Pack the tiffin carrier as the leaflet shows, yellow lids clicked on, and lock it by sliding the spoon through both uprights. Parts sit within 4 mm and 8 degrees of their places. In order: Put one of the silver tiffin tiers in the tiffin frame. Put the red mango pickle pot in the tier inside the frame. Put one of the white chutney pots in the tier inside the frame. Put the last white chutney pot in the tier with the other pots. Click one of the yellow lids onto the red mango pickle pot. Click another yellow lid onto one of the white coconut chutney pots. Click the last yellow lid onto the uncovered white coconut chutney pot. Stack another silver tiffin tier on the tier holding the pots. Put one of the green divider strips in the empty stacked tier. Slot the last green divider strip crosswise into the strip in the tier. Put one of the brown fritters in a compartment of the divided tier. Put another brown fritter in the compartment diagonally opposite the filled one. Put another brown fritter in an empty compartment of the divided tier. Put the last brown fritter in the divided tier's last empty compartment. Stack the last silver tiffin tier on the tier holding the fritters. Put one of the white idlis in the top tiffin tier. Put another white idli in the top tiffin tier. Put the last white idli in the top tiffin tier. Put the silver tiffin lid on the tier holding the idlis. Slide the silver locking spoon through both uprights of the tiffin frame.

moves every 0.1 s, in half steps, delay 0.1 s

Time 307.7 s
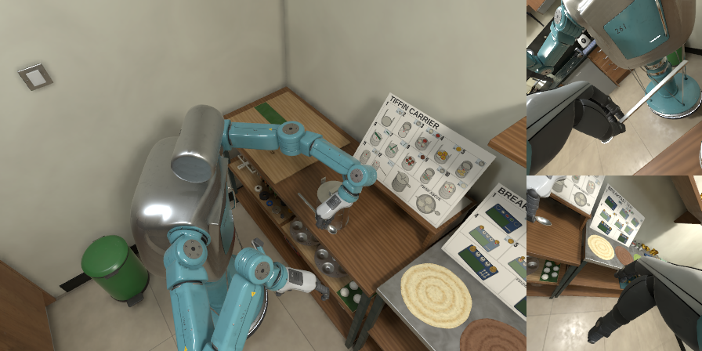C548 R506722343500600500600500497096t515488623i521606624m504606625e448712291 L531743411498600503586500550004t515464625i524445626m506446625e507699468

hold
B507498500
B520495500
B534491500
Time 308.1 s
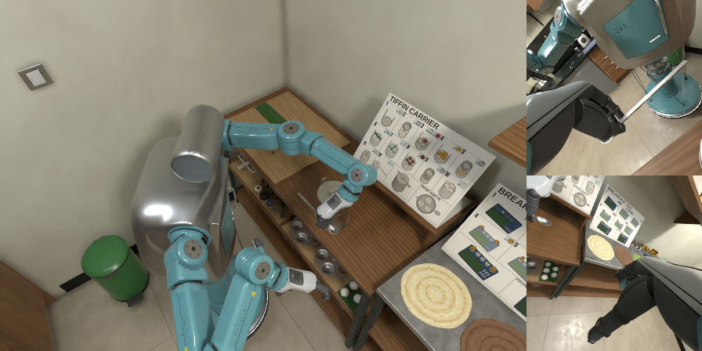C548 R507722343501600500600499497096t515488623i521606624m504606625e449712291 L533743410499600503586499551004t515464625i524445626m506446625e508699468

B546489500
B553487500
B557486500
B556486500
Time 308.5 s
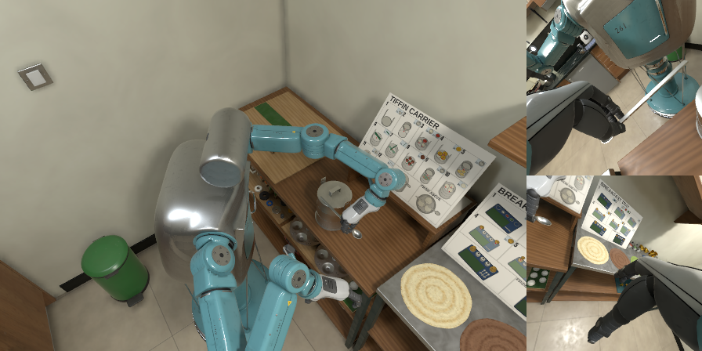C548 R528722337500600500600500497096t515488623i521606624m504606625e468712285 L554743404499600503586500551004t515464625i524445626m506446625e526699463

B552487499
B545488499
L497498500 B534491500
B521495500
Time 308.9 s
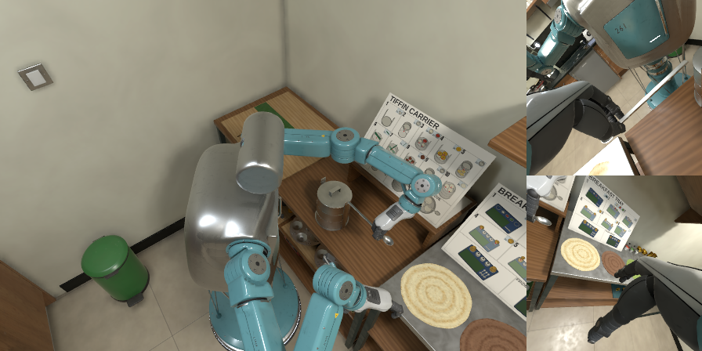C548 R550722330500600500600500496096t515488623i521606624m504606625e491712279 L576743397498600503586500550004t515464625i524445626m506446625e549699456

hold
hold
hold
hold
